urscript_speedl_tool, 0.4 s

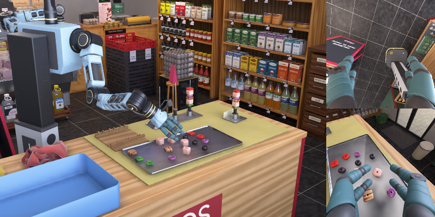R 61 634 1449, 76 65 6, 7 1 -100, 40, tips 19 -28 131, 19 28 131, -19 28 131, -19 -27 131. L -645 448 2415, 0 100 0, 84 0 -55, 112, tips 19 66 131, 19 -66 131, -19 -66 131, -19 66 131. Base. Camera 751, 0 34 94, 100 0 0

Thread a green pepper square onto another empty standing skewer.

speedl(in_tool([-0.002, 0.002, -0.004, 0.00, 0.01, 0.00]), a=5) # right
rq_move(165) # right
set_thumb([0.000, 0.000, 0.000]) # right
set_index([0.000, 0.000, 0.000]) # right
set_middle([0.000, 0.000, 0.000]) # right
set_ring([0.000, 0.000, 0.000]) # right
speedl(in_tool([-0.005, -0.003, -0.001, 0.00, 0.00, 0.00]), a=5) # left
rq_move(0) # left
set_thumb([0.000, 0.000, 0.000]) # left
set_index([0.000, 0.000, 0.000]) # left
set_middle([0.000, 0.000, 0.000]) # left
set_ring([0.000, 0.000, 0.000]) # left
set_base([-0.231, 0.097, -0.006])
